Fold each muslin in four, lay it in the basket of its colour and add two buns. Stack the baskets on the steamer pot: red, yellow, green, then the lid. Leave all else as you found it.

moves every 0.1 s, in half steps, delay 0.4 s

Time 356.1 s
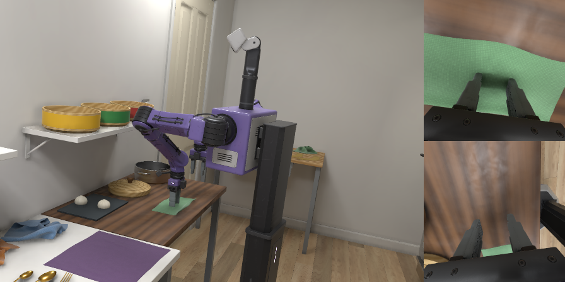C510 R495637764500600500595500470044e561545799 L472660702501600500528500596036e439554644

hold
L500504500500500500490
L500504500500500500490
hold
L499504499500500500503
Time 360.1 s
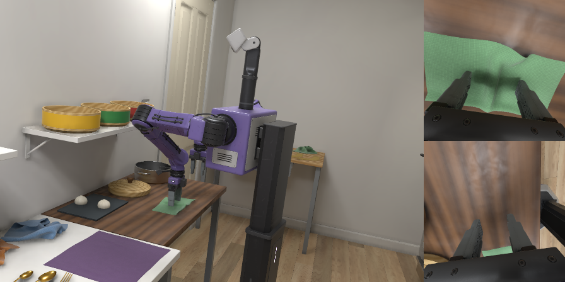C510 R494637764500600500595500470044e561545799 L472658702501600500528500596078e438552644

hold
L500504500500500500490
L500504500500500500490
L500504500500500500490
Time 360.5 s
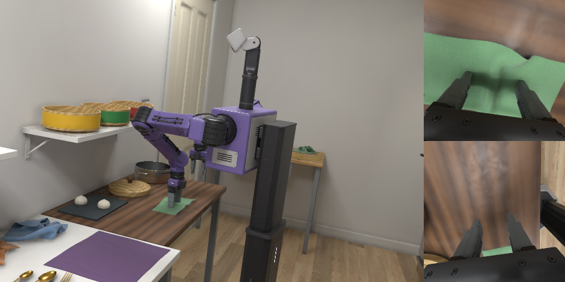C510 R494637764500600500595500470044e561545799 L472660702501600500528500596078e439554644

hold
L500504500500500500490
hold
L500504500500502500493
hold
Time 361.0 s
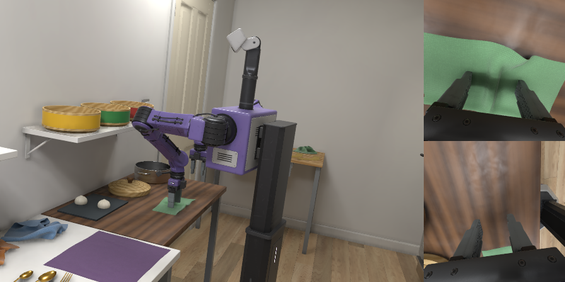C510 R495637764500600500595500470044e561545799 L472660702500600500528500596068e439554644

L500504500500500500491
hold
L500504497500500500492
hold
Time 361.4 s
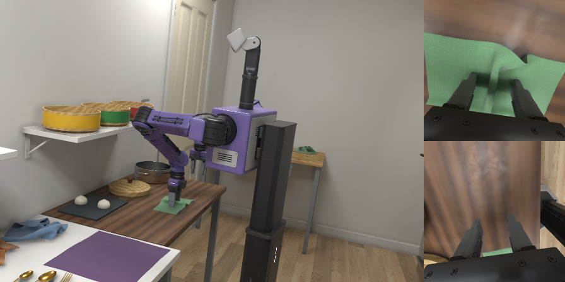C510 R495637764500600500595500470044e561545799 L472660702500600500528500596060e439554644

L500504497500500500492
hold
L500504500
hold
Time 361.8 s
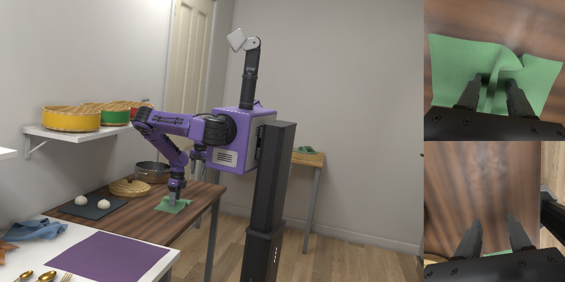C510 R495637764500600500595500470044e561545799 L472660702500600500528500596044e439554644

hold
L500504500500500500494
hold
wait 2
L499504499500500500493
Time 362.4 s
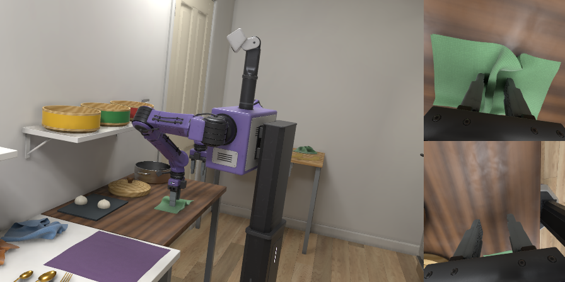C510 R495637764500600500595500470044e561545799 L472660702500600500528500596036e439554644

hold
hold
hold
L500504500500500500494
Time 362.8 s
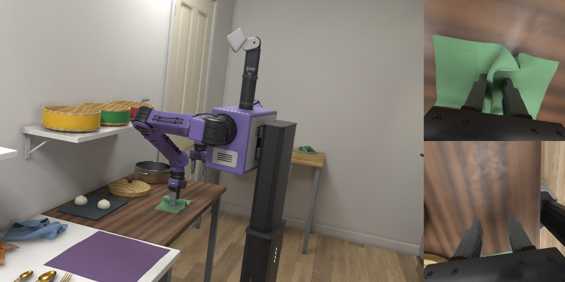C510 R495637764500600500595500470044e561545799 L472660702500600500528500596024e439554644

hold
hold
hold
L500504500499500499493
hold
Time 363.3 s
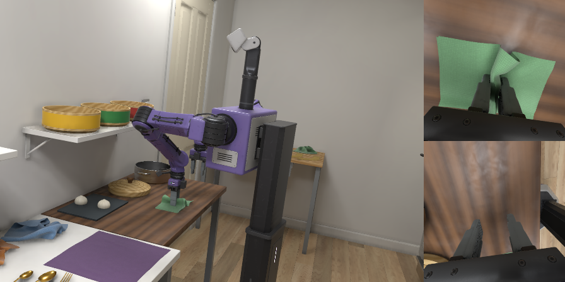C510 R495637764500600500595500470044e561545799 L472660702500600500528500596018e439554644

L500502500
hold
L500502500500500500495
hold
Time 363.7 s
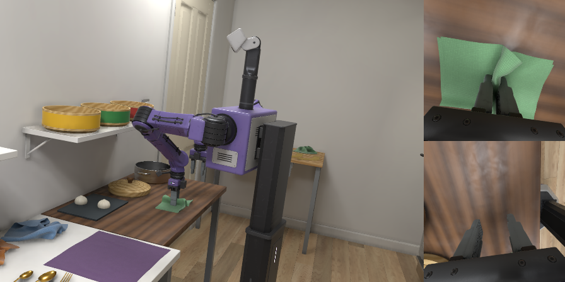C510 R495637764500600500595500470044e561545799 L472660702500600500528500596012e439554644

L500502500500500500495
L500502500500500500495
L500502500500500500495
L500500500
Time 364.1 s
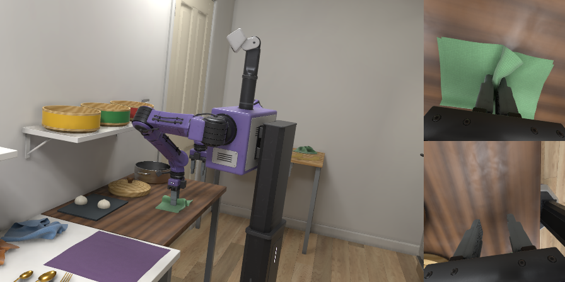C510 R494637764500600500595500470044e561545799 L472660702501600499528500596010e439554644

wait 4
L500494500
L500486500
L500474500e496490490
L501468499e496484490
L499464499
L500462500
L500464500
